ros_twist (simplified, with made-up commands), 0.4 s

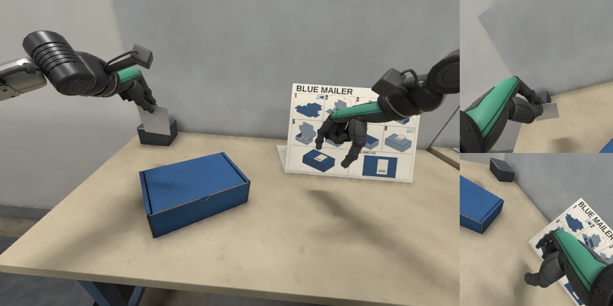R 533 -319 166, -1 7 -100, 98 19 0, 41, tips 15 8 124, 15 85 126, 6 44 74, -10 41 66, -22 39 59. L 712 107 221, 45 -26 -85, -89 -6 -45, 0, tips 15 -38 124, 24 -48 125, 6 -53 125, -10 -41 59, -21 -41 53. Base. Camera 225 -16 378, 83 -16 -54, -16 -99 5

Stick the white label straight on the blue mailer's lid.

right_twist: {linear: {x: 0.000, y: 0.000, z: 0.000}, angular: {x: 0.00, y: 0.00, z: 0.00}}
right_gripper: {position: 0.041}
right_thumb: {thumb_x: 0.000, thumb_y: 0.000, thumb_z: 0.000}
right_index: {index_x: 0.000, index_y: 0.000, index_z: 0.000}
right_middle: {middle_x: 0.000, middle_y: 0.000, middle_z: 0.000}
right_ring: {ring_x: 0.000, ring_y: 0.000, ring_z: 0.000}
right_little: {little_x: 0.000, little_y: 0.000, little_z: 0.000}
left_twist: {linear: {x: 0.000, y: 0.000, z: 0.000}, angular: {x: 0.00, y: 0.00, z: 0.00}}
left_gripper: {position: 0.000}
left_thumb: {thumb_x: 0.000, thumb_y: 0.000, thumb_z: 0.000}
left_index: {index_x: 0.000, index_y: 0.000, index_z: 0.000}
left_middle: {middle_x: 0.000, middle_y: 0.000, middle_z: 0.000}
left_ring: {ring_x: 0.000, ring_y: 0.000, ring_z: 0.000}
left_little: {little_x: 0.000, little_y: 0.000, little_z: 0.000}
cmd_vel: {linear: {x: -0.037, y: 0.002}, angular: {z: 0.343}}
